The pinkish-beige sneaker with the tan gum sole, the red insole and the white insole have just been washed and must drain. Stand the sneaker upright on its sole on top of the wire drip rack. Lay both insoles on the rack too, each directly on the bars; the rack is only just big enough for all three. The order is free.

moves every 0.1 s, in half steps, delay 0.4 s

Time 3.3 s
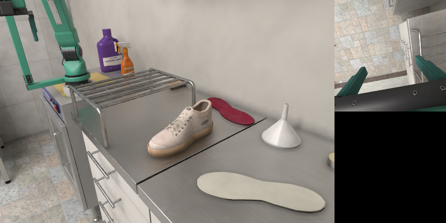C525 R373526450500600500581500559110

hold
R512504498500498500500
R527510496500492500500
R558520489500484500500
R590530484500474500500
R616536481500464500500
R629540478500458500500
R634542478500454500500
R636544477500452500500
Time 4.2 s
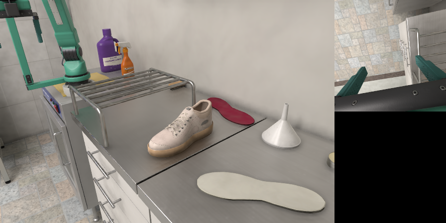C525 R379528450500600500577500563110

R636544477500450500500
R634544478500448500500
R634544478500446500500
R636544480499446498500
R637544478499444498500
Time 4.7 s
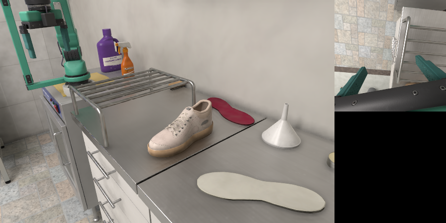C525 R405536445500600500555500584110

R637544478499444498500
R634546478500444500500
R634546478500444500500
R636546480496444498500
R637546478491444495500
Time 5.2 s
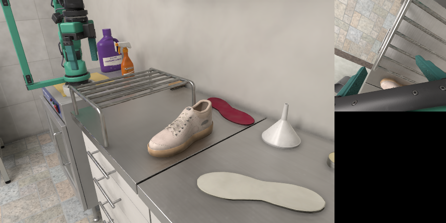C525 R433545441500600500519500598110

R639546477481446490500
R641546473473446483500
R642546472465448479500
R644546471460452476500
R642548472459454474500
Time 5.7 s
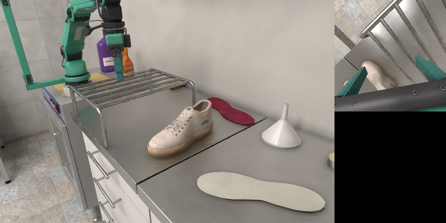C525 R461554436501600498479502598110

R639550472459458474500
R624556471461462478500
R600562470464470481500
R568554473470480483500
R541540477477490485500
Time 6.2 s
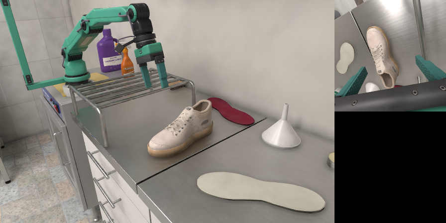C525 R490564431520595478449529581110

R520522484484496487500
hold
R503502497
hold
hold
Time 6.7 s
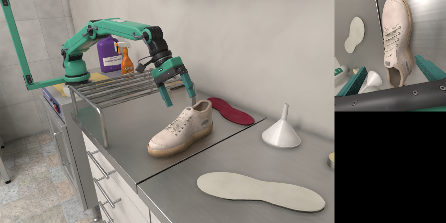C525 R507575426536586463441552562110

hold
R503516495
R507536489
R511560486
R515572483
R515580483
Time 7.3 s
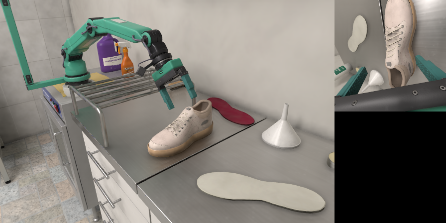C525 R508576425538584461442555561110

R513582484
R511570488
R506552492
R503530495
hold
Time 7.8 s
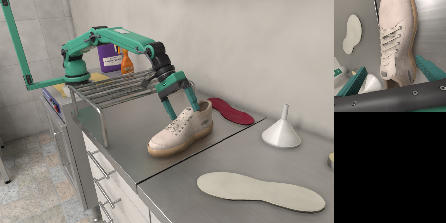C525 R510587423538584461442555561110

hold
R500502500500500500495
hold
R500500500500500500495
R500500500500500500495
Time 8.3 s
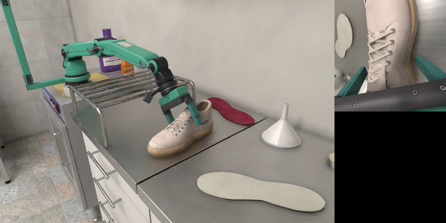C525 R511597421538584461443555561110

hold
R500500500500500500495
hold
R500500500500500500495
hold
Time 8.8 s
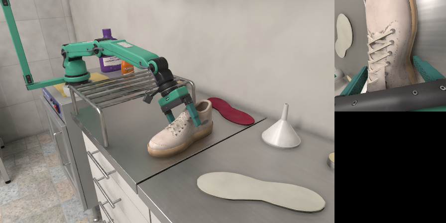C525 R511597421538584461443555561100

R500500500500500500495
hold
R500500500500500500495
hold
R500504500500500500495
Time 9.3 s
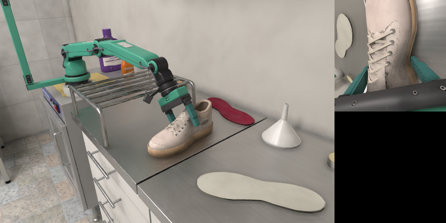C525 R511597421538583461443555561086

hold
R499506498500500500495
hold
R499508498497498500495
hold
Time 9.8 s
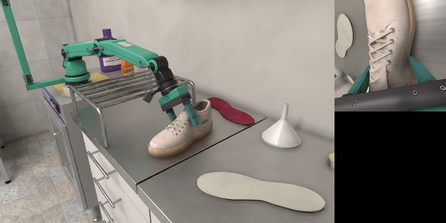C525 R511596421538584461443555561079

R499508498499500498495
R499508498500500500500
R499510498500500500495
hold
R500510497500500500495
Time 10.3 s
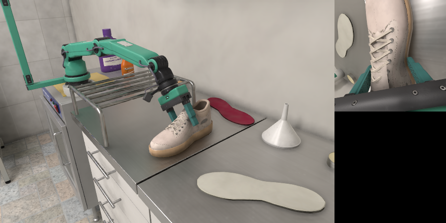C525 R511596421538584461443555561074

R500510497500500500504
hold
R500508497499500498504
hold
R502508499499500498504
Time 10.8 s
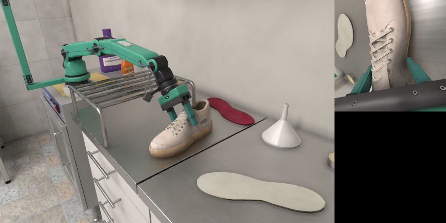C525 R511596421538584461443555561070

hold
hold
R500504497499500498504
R499496498
R500480497497498500504
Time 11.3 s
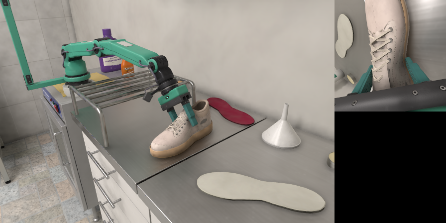C525 R511596421538584461443555561067

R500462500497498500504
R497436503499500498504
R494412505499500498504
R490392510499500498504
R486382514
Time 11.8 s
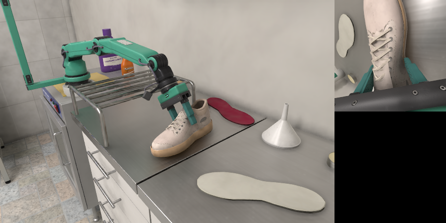C525 R511593422538584461442554561058

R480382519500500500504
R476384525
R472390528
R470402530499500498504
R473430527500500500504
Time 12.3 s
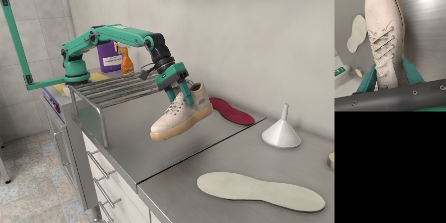C525 R509576423538584461443555561055

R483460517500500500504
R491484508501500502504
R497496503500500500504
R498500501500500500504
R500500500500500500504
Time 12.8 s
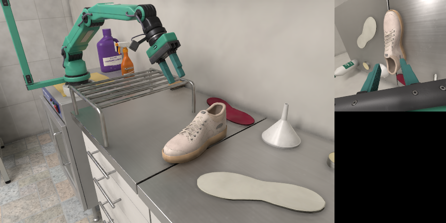C525 R504556429539583460443556561039

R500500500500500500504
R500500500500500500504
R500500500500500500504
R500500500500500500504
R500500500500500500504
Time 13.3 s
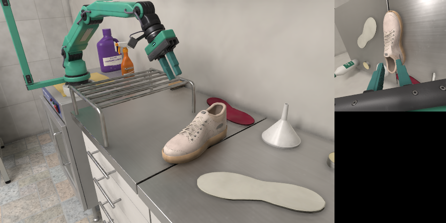C525 R503555429539583460443555561025

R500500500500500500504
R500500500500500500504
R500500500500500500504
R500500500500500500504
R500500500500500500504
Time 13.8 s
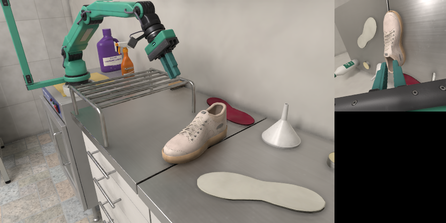C525 R503555429539583460443555561009

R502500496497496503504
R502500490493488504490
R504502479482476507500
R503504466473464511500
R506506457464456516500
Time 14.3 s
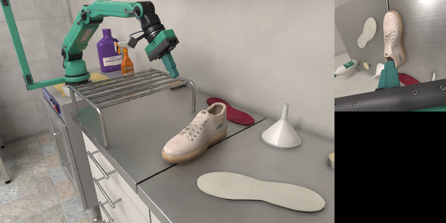C525 R503555429539583460443555561000

R508508452461450519500
R508512452457450520500
R509516454455450521500
R509518454454450522500
R509520454455452524500
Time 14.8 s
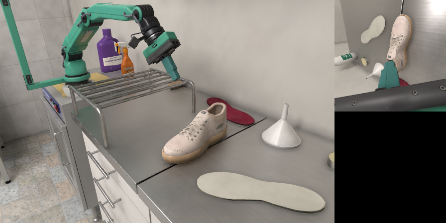C525 R504555424542580456428558538000

R509522454453454525500
R507524455451454525500
R507532455451456525500
R509540454451460525500
R510558446451466522500
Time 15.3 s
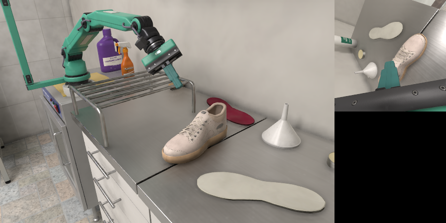C525 R506559414547571448414550492000

R511576434451470519500
R509594436459480513500
R509598444473490504500
R507590461483498498500
R504574473492500496500
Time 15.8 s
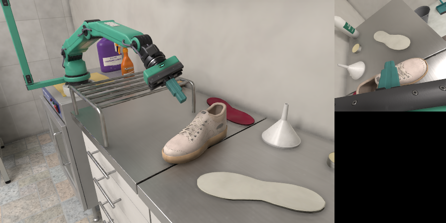C525 R508567404552560439415526453000

R501552486495500497500
R502534493
R500518497
R500510500499500498500
R500504500
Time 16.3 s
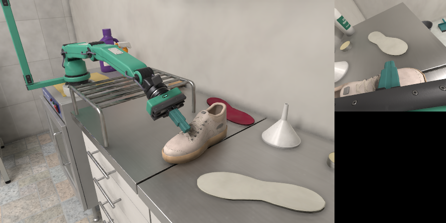C525 R509585395554551433418515445000

hold
hold
hold
R500504500
R500510500
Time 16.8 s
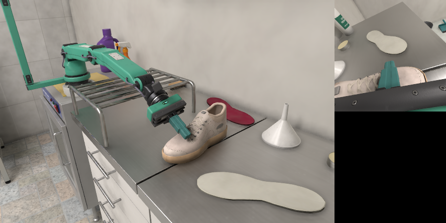C525 R510588395555549432418515444000

R500514500
R500514500
R500514500
R498518501
R500500500500500500500
hold
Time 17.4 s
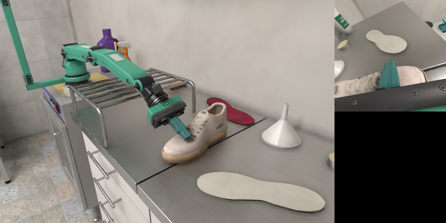C525 R510589394555549432418515444000

hold
hold
hold
hold
R498502501
R498506501
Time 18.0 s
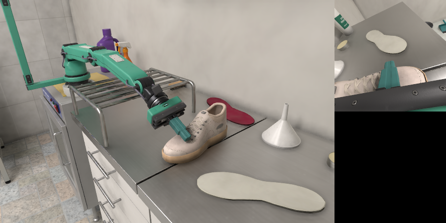C525 R510590394555548432418515444000

R497508503501500502500
R494508505505500503500
R490508510512500508500
R484508515517500515500
R478506523522500518500
R473506530525500521500
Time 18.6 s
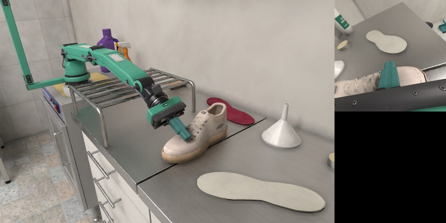C525 R509590394555548432418515444000

R471506534528500521500
R471506537528500521500
R470504542529500523500
R470504545528500521500
R472504548528498521500
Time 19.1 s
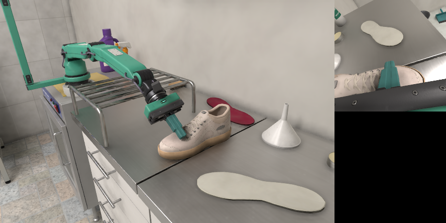C525 R506590398549562439417514446000

R476502550525498521500
R480502552525498521500
R483502552524498519500
R486502550521498516500
R488502546517496515500
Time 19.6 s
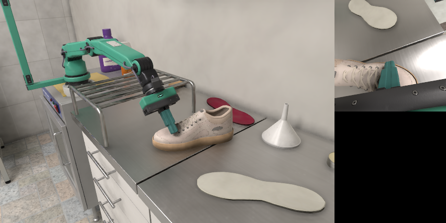C525 R500591407538580453415511449000

R492500535512498511500
R493500523508498506500
R497500513
hold
R500500503501500502500
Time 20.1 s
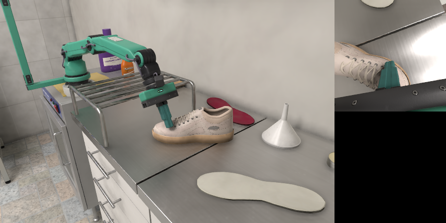C525 R496592418528590467415508448000

hold
hold
hold
R502500506501500502500
R501502514503498503500
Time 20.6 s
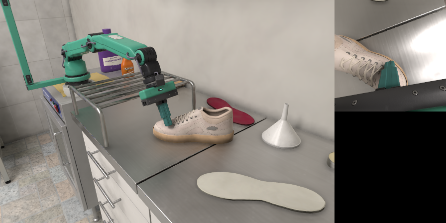C525 R496592419526591469415507448000

R503502529508496506500
R504504540510496510500
R508504548512494511500
R510506551512494511500
R515504553512492511500
R517504553510492510500
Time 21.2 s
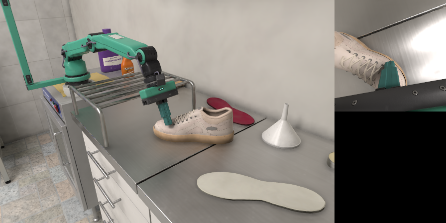C525 R496592421525592471415507447000

R523502551509492508500
R525502547507492505500
R526502541504494505500
R525502537503494503500
R520500528
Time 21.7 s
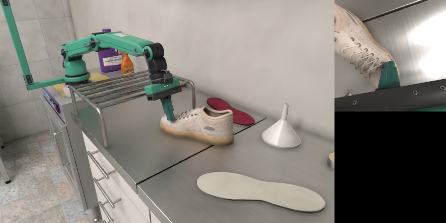C525 R498592431519596480417505444000

R514498517500496500500
R508490509
R505480503499498498500
R506460501497500497500
R507446499496500495540
